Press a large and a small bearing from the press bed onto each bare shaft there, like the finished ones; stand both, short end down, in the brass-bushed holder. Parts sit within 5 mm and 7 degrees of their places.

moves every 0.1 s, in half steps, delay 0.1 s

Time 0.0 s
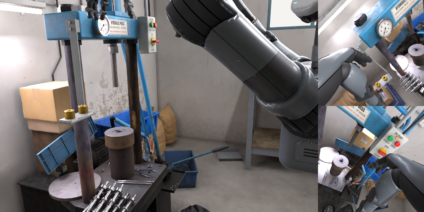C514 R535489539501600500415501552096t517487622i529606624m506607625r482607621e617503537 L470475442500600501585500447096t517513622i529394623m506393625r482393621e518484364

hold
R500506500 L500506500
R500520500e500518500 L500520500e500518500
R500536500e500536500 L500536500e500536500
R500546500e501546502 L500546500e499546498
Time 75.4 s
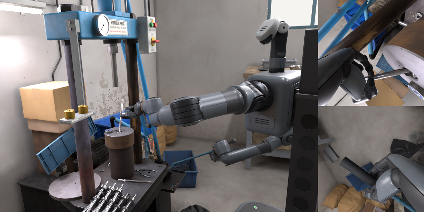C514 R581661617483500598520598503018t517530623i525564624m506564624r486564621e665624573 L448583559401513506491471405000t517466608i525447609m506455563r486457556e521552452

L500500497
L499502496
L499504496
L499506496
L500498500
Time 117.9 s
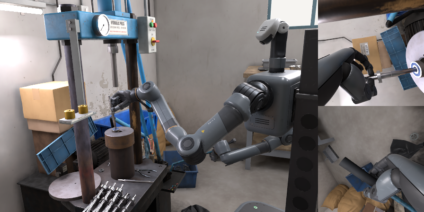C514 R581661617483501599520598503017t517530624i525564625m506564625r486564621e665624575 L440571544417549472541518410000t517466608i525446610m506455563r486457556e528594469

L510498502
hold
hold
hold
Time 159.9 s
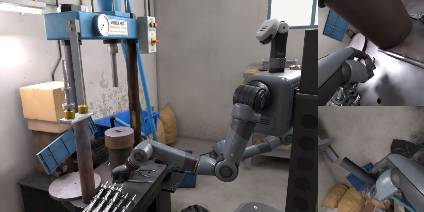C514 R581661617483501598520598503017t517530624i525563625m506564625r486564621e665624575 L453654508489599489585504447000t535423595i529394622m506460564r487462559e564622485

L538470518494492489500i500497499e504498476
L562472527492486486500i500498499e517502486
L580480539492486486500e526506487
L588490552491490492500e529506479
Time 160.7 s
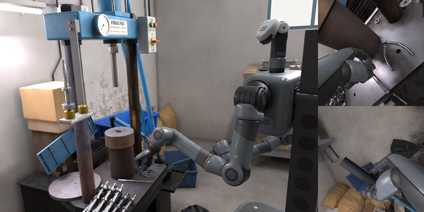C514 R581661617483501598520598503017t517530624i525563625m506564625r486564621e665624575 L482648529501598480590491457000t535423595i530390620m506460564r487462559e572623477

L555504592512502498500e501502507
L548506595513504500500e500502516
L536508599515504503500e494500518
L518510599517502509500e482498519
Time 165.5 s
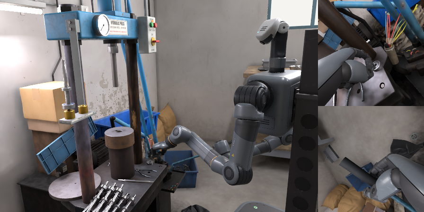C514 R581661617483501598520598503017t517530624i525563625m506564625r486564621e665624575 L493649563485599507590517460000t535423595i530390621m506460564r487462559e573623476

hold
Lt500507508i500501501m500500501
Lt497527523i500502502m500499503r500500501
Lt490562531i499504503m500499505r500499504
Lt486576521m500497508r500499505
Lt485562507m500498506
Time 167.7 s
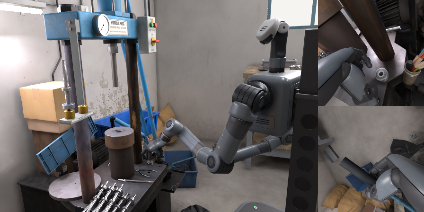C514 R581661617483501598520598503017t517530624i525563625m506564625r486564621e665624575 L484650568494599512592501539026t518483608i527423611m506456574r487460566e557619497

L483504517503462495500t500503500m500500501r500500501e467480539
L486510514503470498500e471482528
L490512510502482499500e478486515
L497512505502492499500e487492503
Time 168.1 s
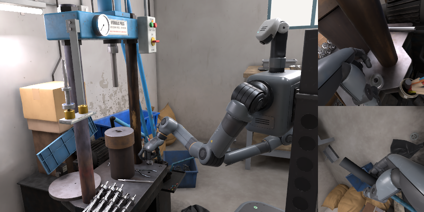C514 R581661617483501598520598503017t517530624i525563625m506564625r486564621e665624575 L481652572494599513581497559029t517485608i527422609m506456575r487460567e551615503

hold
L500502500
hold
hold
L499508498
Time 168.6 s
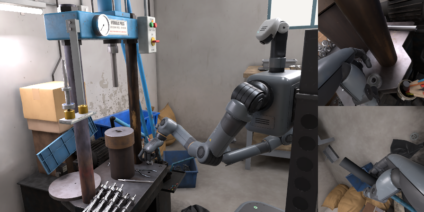C514 R581661617483501598520598503017t517530624i525563625m506564625r486564621e665624575 L481653572494599513580497560029t517485608i527422609m506456575r487460567e550615503

L500514497
L503522498
L503526498
L502520499
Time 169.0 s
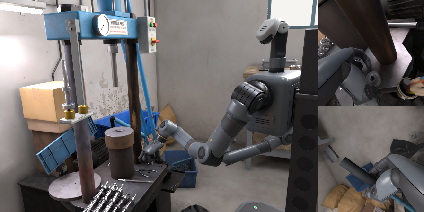C514 R581661617483501598520598503017t517530624i525563625m506564625r486564621e665624575 L481657571494599513580497560029t517485608i527422609m506456575r487460567e551615503

L500512500t500497500i500503500
L500506500t500495500i500505500
hold
L500502500t500496500i500505500
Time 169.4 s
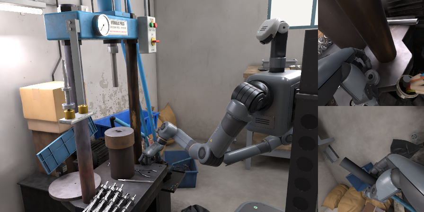C514 R581661617483501598520598503017t517530624i525563625m506564625r486564621e665624575 L481659571494599513580497560025t518482608i527425609m506456575r487460567e551615503

Lt500497500i500505500
Li500505500
Li500502500
Lt500500499i500502499m500500499r500500499
Lt500496498i500504498m500500497r500500497
Lt500494498i499506498
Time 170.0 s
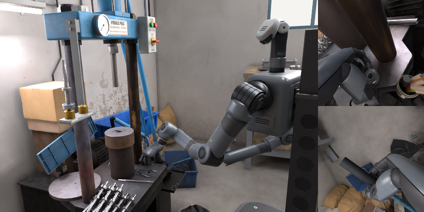C514 R581661617483501598520598503017t517530624i525563625m506564625r486564621e665624575 L481659571494599513580497560020t517480608i526430609m506456575r487460567e551615503

Lm500500497r500500497
L500494500t501493499i500508498m500500497r500500497
L500488500m500500497r500500497
L502480496503502500500t501493499m500500497r500500497
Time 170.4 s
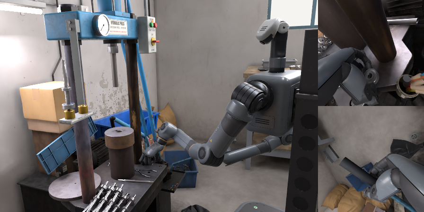C514 R581661617483501598520598503017t517530624i525563625m506564625r486564621e665624575 L481659571494599513580497560018t517478607i526431608m506456571r487460563e551615503

L505472491507506502500t501494499i499507498m500500497r500500497
L512466477514512504500t501497499i500505499m500500497
L518464465522520508500t501496499m500500497r500499497
L520462451530526515500t501495499i499506498m500500497
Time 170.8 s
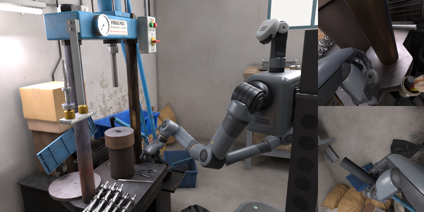C514 R581661617483501598520598503017t517530624i525563625m506564625r486564621e665624575 L483653569493598519583495556018t517478608i526431609m506456567r487460559e553617497

L518458442536530520500t501494498i499507497e543508365
L511450437537536524500t501493498i499508497m500499498r500499499
L503442436532542528500r500498499
L498432440525544528500
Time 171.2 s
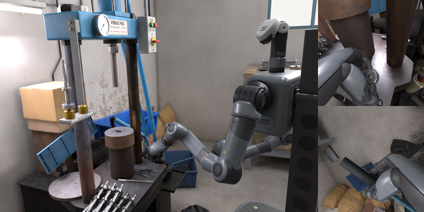C514 R581661617483501598520598503017t517530624i525563625m506564625r486564621e665624575 L486644558487589544594497534018t517478608i526431609m506456564r487459557e563619470

L493422447517546527500
L489412455506548526500t502493498e479424394
L488406463496546524500e455406405
L485404471491540517500e439394423
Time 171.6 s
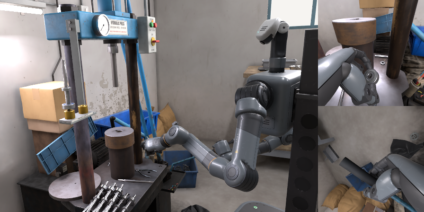C514 R581661617483501598520598503017t517530624i525563625m506564625r486564621e665624576 L484624546488580559598517496018t517478608i526431609m506455563r486457556e562601439

L477404478486534511500
L465406482481528502500
L452412485478520498500
L437424492475516494500
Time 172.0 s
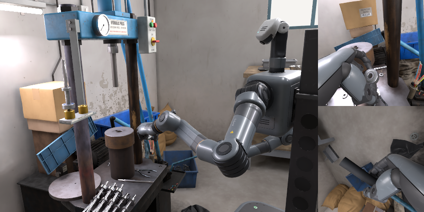C514 R581661617483501598520598503017t517530624i525563625m506564625r486564621e665624575 L479604541497586551593521470018t517478608i526431609m506455563r486457556e546575430

L425436496471516493500
L419454501472514494500
L416470503476512496500e440430553
L409482501478512498500e443498563
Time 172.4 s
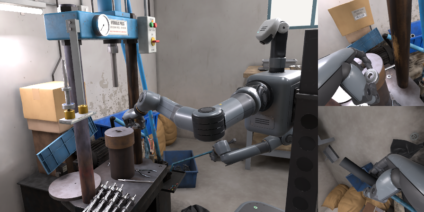C514 R581661617483501598520598503017t517530624i525563625m506564625r486564621e665624575 L466593540505594535590511457018t517478608i526431609m506455563r486457556e534556435

L404492505477514500500e443534573
L408500513477516500500e443538586
L416506513480514501500
L435510511486512501500
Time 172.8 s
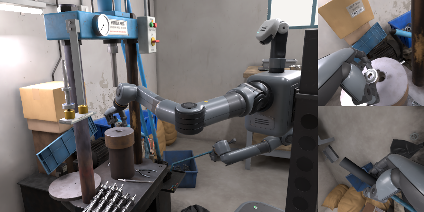C514 R581661617483501598520598503017t517530624i525563625m506564625r486564621e665624575 L443590540510598516584500446018t517478608i526431609m506455563r486457556e519560456

L461512506491508502500
L481510502
L494506502497500502500t501495499
Lt501497499i500505498
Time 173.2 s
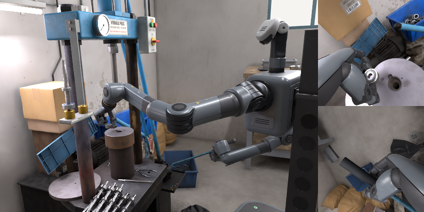C514 R581661617483501598520598503017t517530624i525563625m506564625r486564621e665624575 L436593541511599510581497442018t517478608i526431609m506455563r486457556e516561462

Lt501498499i500504498m500500501r500500501
Lr500501501
L500504500m500500502r500501502
L500512500
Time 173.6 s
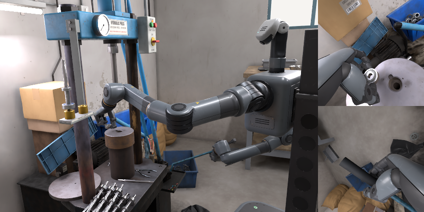C514 R581661617483501598520598503017t517530624i525563625m506564625r486564621e665624575 L436593541510599509582497442019t518478608i526430609m506455564r486457557e516561462

L500520500
L500524500
L500522500
L500514500
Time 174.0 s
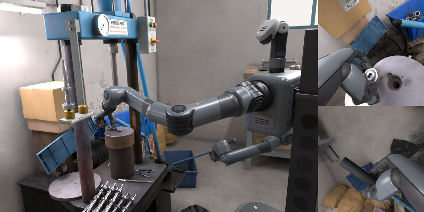C514 R581661617483501598520598503017t517530624i525563625m506564625r486564621e665624575 L435597541510599509582497442019t518478608i526430609m506455565r487458558e516563462

L500506500t500499500i500503499
L500502500t500499500i500501500
Lt500501500i500499500
Lt500502500i500498500
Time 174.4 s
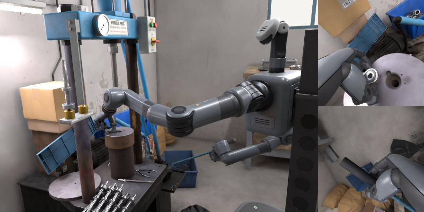C514 R581661617483501598520598503017t517530624i525563625m506564625r486564621e665624575 L435599541510599509582497442020t518478608i526430609m506455565r487458558e516564462

Lt500503500i500498500
Lt500503500i500497500
Lt500504500i500496500
Lt500502500m500501504r500501504
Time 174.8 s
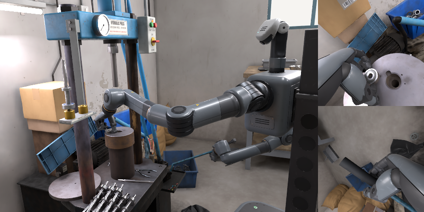C514 R581661617483501598520598503017t517530624i525563625m506564625r486564621e665624575 L435599541510599509582497442024t517482608i526427609m506455565r487458558e516564462

Lm500500506r500501505
Lm500500506r500501505
Lm500500505r500501505
Lm500501504
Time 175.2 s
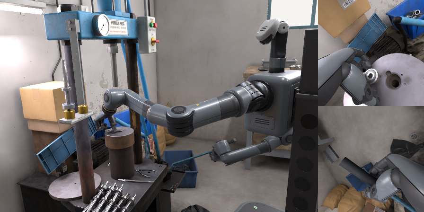C514 R581661617483501598520598503017t517530624i525563625m506564625r486564621e665624575 L435599541510599509582497442027t517483608i527424609m506455571r487459563e516564462

hold
Lr500500501
hold
L500496500
L500490500
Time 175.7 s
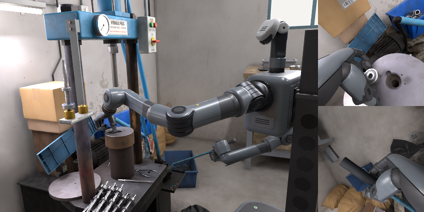C514 R581661617483501598520598503017t517530624i525563625m506564625r486564621e665624575 L435599541510599509582497442026t517483608i527424609m506456575r487460566e516564462

L501478494500498500500
L501466482500490497500
L504464461498484497500t500499500i500501500
L508474437495478497500t500496499i500503499m500500499r500500499
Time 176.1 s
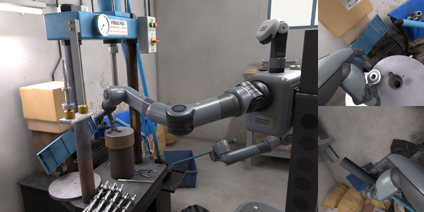C514 R581661617483501598520598503017t517530624i525563625m506564625r486564621e665624575 L436594538511599510584496446026t517483608i527424609m506456575r487460566e517561459

L513496423489478496500t500499500i500501500m500500501r500500501
L518528424482488499500t500496499i500503499m500500499r500500499
L520560433480498503500t500499500i500501500m500500501r500500501
L519582447484506505500i500502500m500500499r500500499
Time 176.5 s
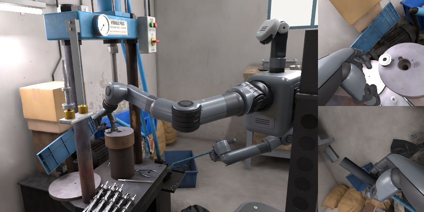C514 R581661617483501598520598503017t517530624i525563625m506564625r486564621e665624575 L438594524511599503590491457023t517481608i526426609m506456575r487460567e521556451

L513594459487508506500t500501500i500500501m500500501r500500501e517504476
Re500498500 L508602465488506504500e513512484
L507602471494508505500
L511604476497510505500
